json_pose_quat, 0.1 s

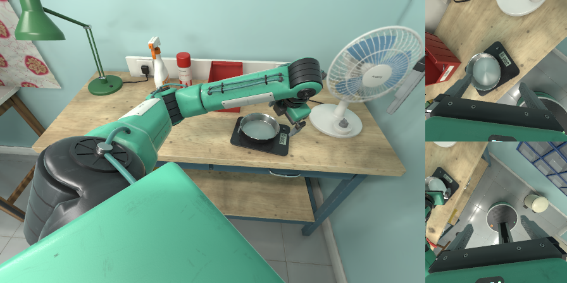R 501 20 418, 0 0 -100, 0 -100 0, 110. L 614 315 169, 29 26 -92, -20 -92 -32, 110. Camera 107 62 631, 43 51 -74, 76 -65 0
{"right": {"position": [0.501, 0.020, 0.418], "rotation": [0.001, 1.000, 0.000, -0.001], "gripper": 0.110}, "left": {"position": [0.614, 0.315, 0.169], "rotation": [0.149, -0.972, 0.124, -0.132], "gripper": 0.110}}

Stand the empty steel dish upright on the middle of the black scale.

{"right": {"rotation": [0.000, 1.000, 0.000, -0.001]}, "left": {"position": [0.615, 0.314, 0.168]}}
